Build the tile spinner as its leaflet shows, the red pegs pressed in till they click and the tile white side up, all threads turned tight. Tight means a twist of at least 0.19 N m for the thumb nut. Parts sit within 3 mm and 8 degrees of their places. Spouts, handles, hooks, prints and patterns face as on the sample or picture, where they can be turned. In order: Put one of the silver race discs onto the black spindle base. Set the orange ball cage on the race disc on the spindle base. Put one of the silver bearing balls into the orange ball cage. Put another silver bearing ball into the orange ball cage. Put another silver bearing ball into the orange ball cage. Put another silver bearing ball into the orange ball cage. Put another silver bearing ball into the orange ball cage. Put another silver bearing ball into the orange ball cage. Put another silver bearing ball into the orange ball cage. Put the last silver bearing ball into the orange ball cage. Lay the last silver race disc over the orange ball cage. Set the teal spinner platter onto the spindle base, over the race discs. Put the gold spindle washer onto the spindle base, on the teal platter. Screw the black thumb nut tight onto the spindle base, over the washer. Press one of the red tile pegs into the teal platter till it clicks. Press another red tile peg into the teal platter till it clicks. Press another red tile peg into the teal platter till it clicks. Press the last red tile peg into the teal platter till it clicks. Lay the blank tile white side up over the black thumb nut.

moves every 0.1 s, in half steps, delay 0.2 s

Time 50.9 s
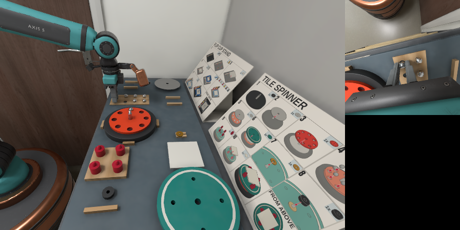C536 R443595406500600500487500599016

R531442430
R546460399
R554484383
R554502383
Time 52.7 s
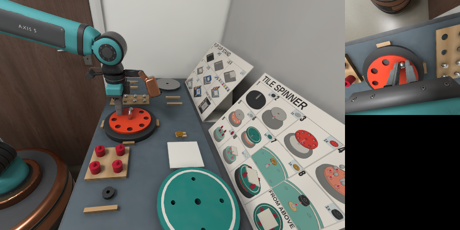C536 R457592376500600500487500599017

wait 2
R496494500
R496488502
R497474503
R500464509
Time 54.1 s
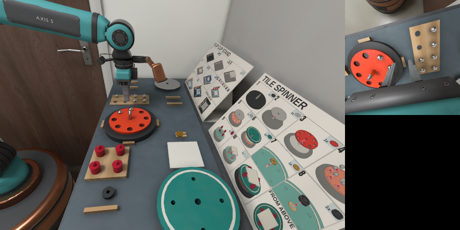C536 R462587397500600499487500599030

R505542533
R503534516
R501522506
R498514501
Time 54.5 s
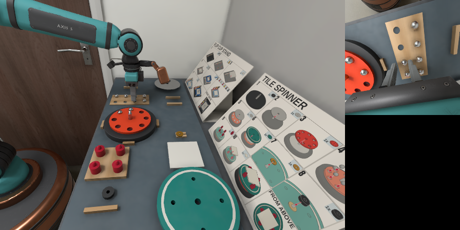C536 R465596408500600500487500599030

hold
R497502499
hold
hold
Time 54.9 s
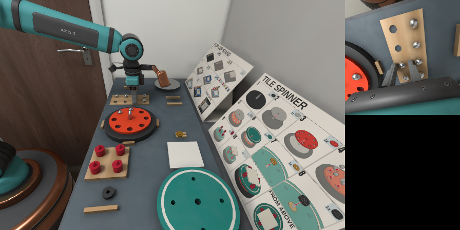C536 R465598408500600500487500599030

hold
R498498501500500500480
hold
hold
hold
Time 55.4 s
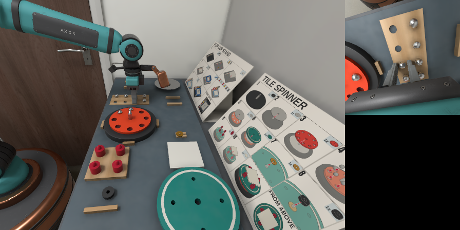C536 R465599408500600500487500599016

R499496498
R499494498
R498484501
R498466501
R501446493
R506430478
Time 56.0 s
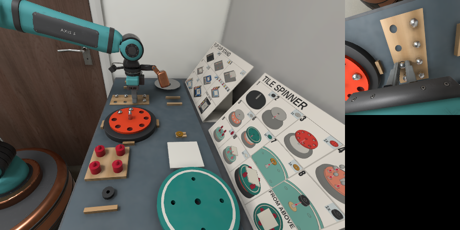C536 R465597408500600500487500599016

R520432450
R533448416
R546472390
R550494380
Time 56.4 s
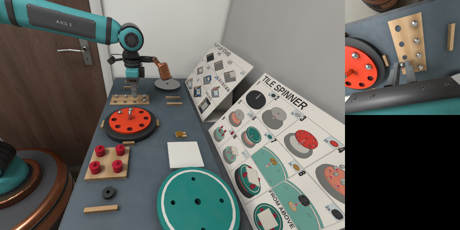C536 R467586403500600500487500599016

R541512395
R531526421
R517530453
R506530480
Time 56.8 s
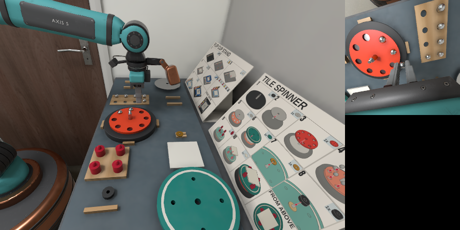C536 R475586384499600501487499599016

R499522494
R497516499
hold
R498502501
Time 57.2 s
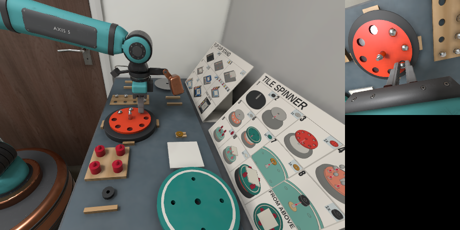C536 R477591379500600500487500599016

hold
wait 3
R497496503
hold
hold
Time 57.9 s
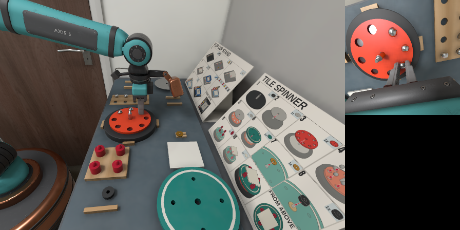C536 R477592379500600500487500599016

hold
R498498501499500498514
hold
hold
hold
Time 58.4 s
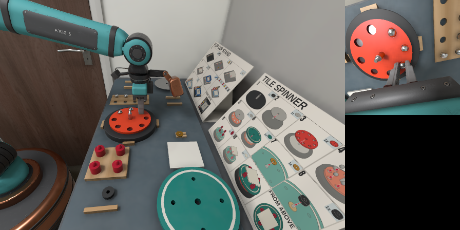C536 R477592380500600500487500599028

hold
R497494499
R497488499
R496476502
R497466508
R497460528
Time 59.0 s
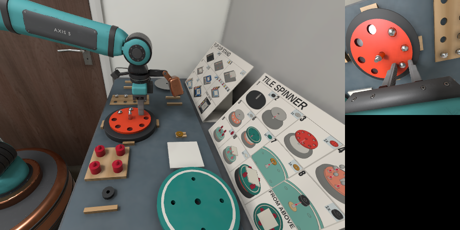C536 R477591379500600500487500599030

R496462550
R493478584
R492500606
R491526615
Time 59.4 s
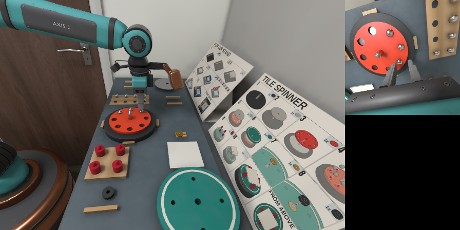C536 R477585385500600500487500599030

R492540606
R492546582
R493544558
R494538531
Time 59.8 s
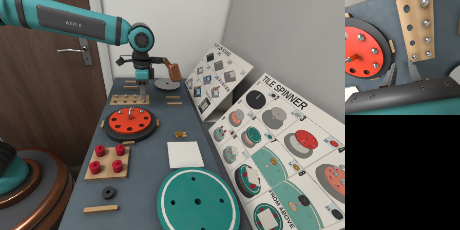C536 R476590404500600499487501599030

R496532517
R498524505
R499516503
hold
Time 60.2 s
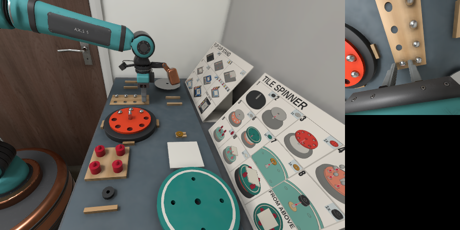C536 R475597410500600499487501599030

hold
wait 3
R499498498
hold
hold
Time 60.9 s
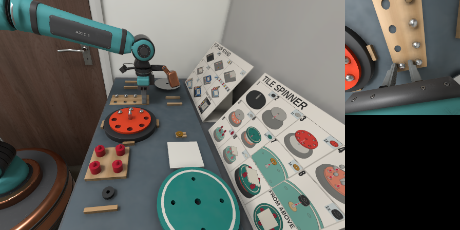C536 R475599410500600500487500599030

hold
R497496499500500500481
hold
hold
R498498501
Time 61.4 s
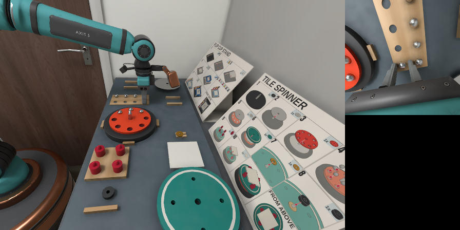C536 R476598410500600500487500599017

hold
R498494501
R498488501
R498466501
R498446496
R502430475
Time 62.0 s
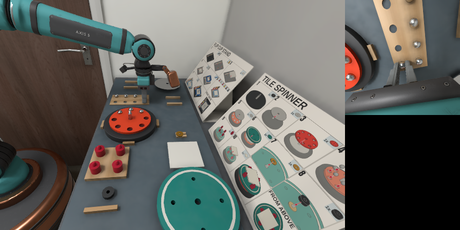C536 R476598410500600500487500599016

R508430444
R518446401
R525468367
R528488350
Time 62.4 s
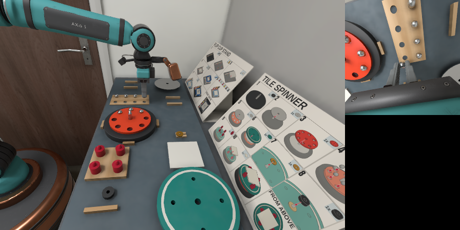C536 R477587404500600500487500599016

R528502355
R522516381
R514528413
R507534451
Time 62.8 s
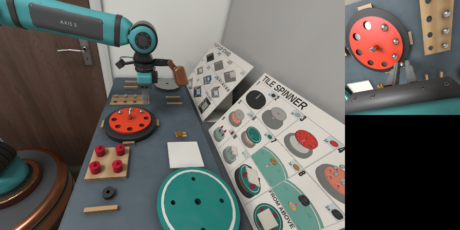C536 R482585379500600500487500599016

R501532478
R498522496
R498512501
R498504501
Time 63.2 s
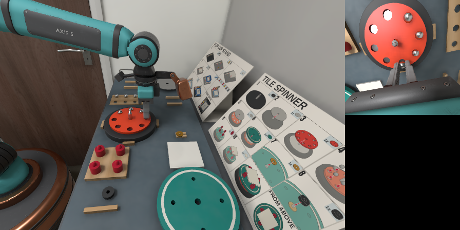C536 R483591370500600500487500599016

hold
hold
hold
R498498501500500500514
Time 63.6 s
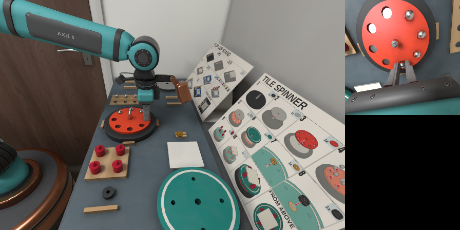C536 R483592370500600500487500599016

hold
hold
hold
R496496502
R496494502
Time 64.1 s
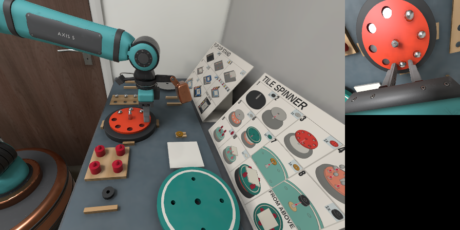C536 R484592370500600500487500599030

R496488502
R496476502
R492464508
R477456523
R459454542
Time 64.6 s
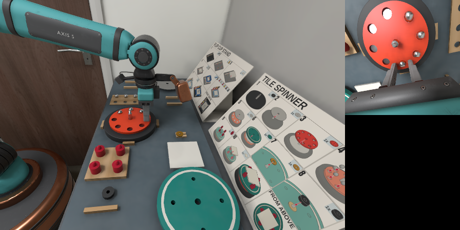C536 R483590370500600500487500599030

R436464569
R417478591
R402496606
R395508614
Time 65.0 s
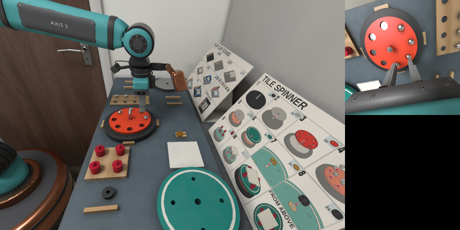C536 R476583378500600500487500599030

R393518614
R396526613
R403532603
R416536591
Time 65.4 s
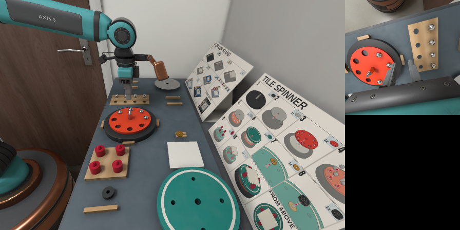C536 R458585398500600499487501599030

R435540570
R454540549
R474538526
R486532513
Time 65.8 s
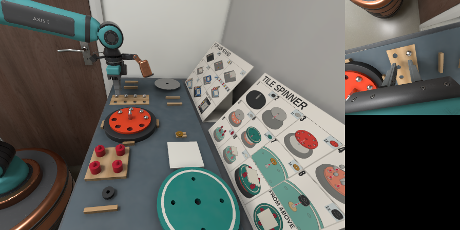C536 R444592414500600499487501599030

R495524504
R498516501
hold
hold
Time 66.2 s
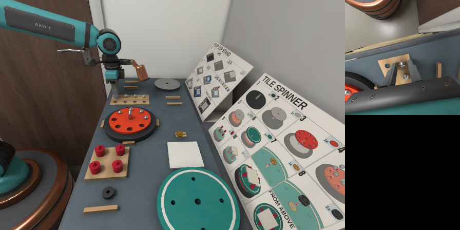C536 R442598416500600499487501599030

hold
R497498499500500500480
hold
hold
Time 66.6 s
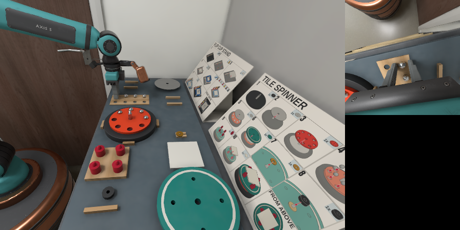C536 R442598416500600500487500599029

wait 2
R498496501
R498488501
R500470500
R500448496
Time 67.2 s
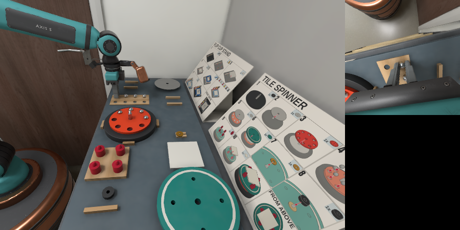C536 R442598416500600500487500599016

R505432476
R509430450
R522444410
R530464378
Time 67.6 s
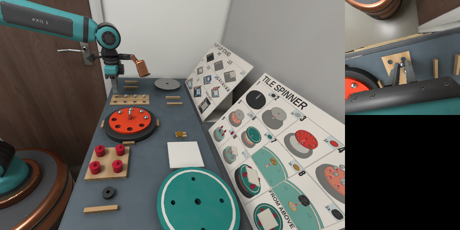C536 R443588413500600500487500599016

R538484352
R539494343
R538502346
R534508358
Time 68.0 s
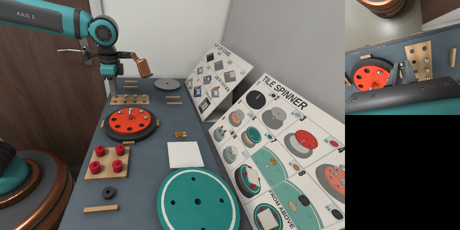C536 R449584390500600501487499599016

R527520388
R519530420
R509534455
R502532480
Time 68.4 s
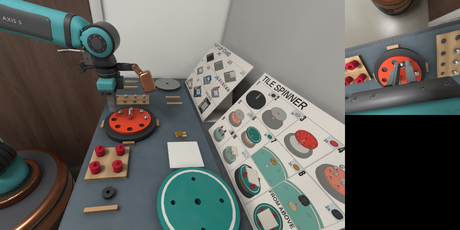C536 R454587368500600500487500599016

R500522496
R498512501
hold
hold
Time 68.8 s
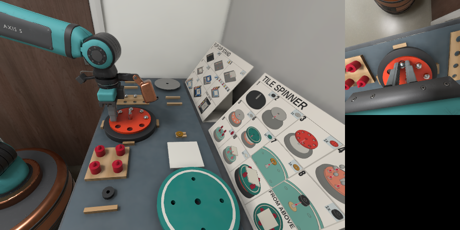C536 R455592365500600500487500599016

R498498501
hold
hold
R498498501500500500514
hold
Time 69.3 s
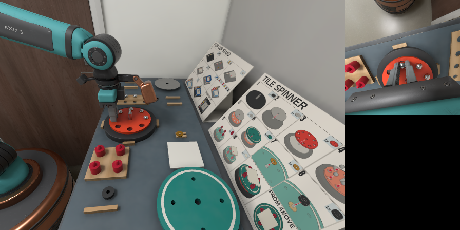C536 R455592365500600500487500599016

hold
hold
hold
hold
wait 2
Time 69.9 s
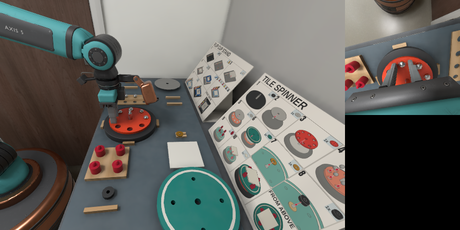C536 R455592365500600500487500599030

R496494500
R496490502
R497480503
R498468505
R497458523
R495454548
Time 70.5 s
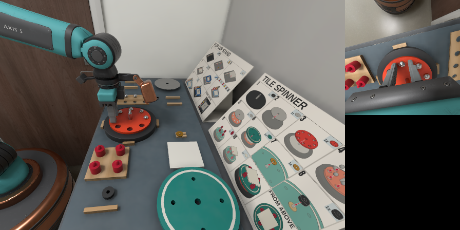C536 R455590366500600500487500599030

R494464586
R492480617
R490498642
R489516655
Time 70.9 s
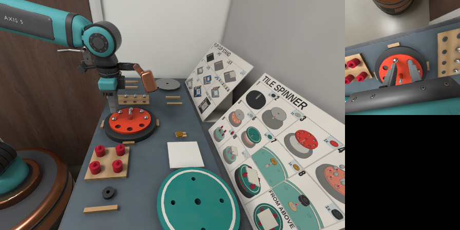C536 R455584375500600499487501599030

R490528653
R492538641
R491542615
R492544586
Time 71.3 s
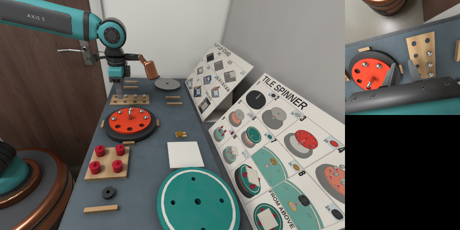C536 R454587402500600499487501599030

R494542555
R496538530
R499530513
R498522505
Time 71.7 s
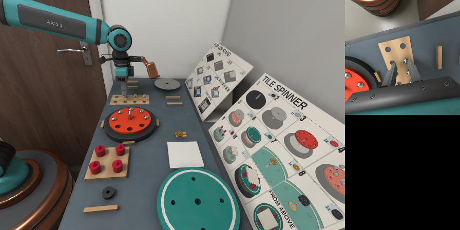C536 R453594417500600499487501599030

R498512501
hold
hold
hold
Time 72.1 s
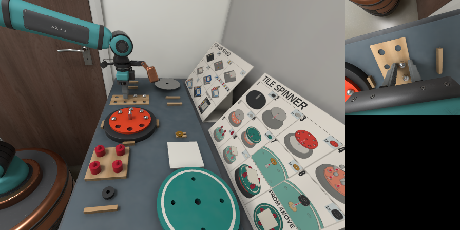C536 R453599418500600499487500599030

R498498501500500500481
hold
hold
hold
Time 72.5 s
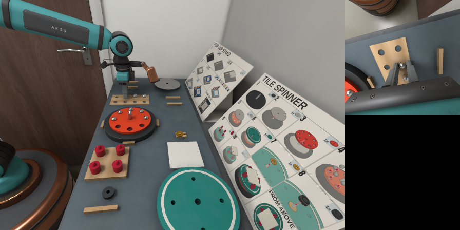C536 R453599418500600500487500599016

hold
R499496498
R499490498
R499472498
R498452496
R499436483
R502430460
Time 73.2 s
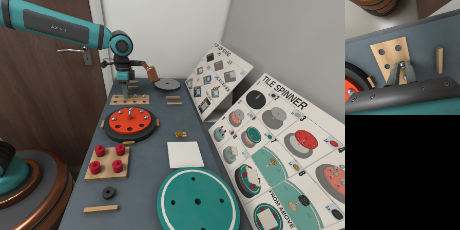C536 R453596418500600500487500599016

R509442422
R515460384
R518480357
R518490346
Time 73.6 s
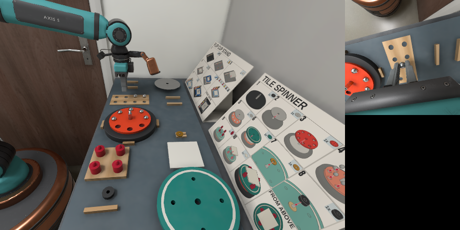C536 R454585409500600500487500599016

R519496343
R519500343
R519504350
R516510362
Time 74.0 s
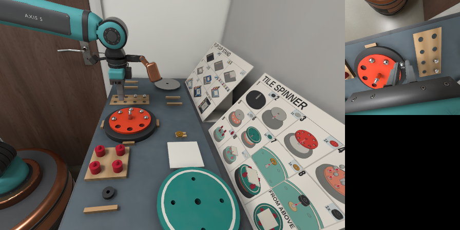C536 R457584382500600500487499599016

R513520394
R509530426
R505534461
R501530482
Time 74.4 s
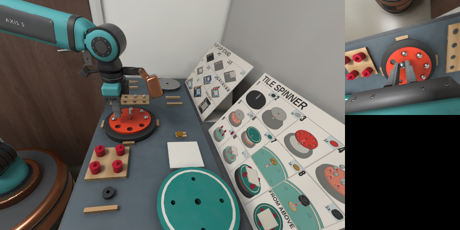C536 R460586360500600500487500599016

R497520497
R496510502
hold
hold
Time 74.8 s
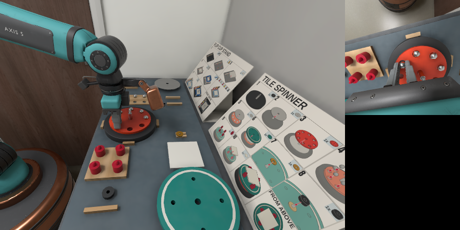C536 R461592356500600500487500599016

R498498501
hold
hold
R498496501502500499514
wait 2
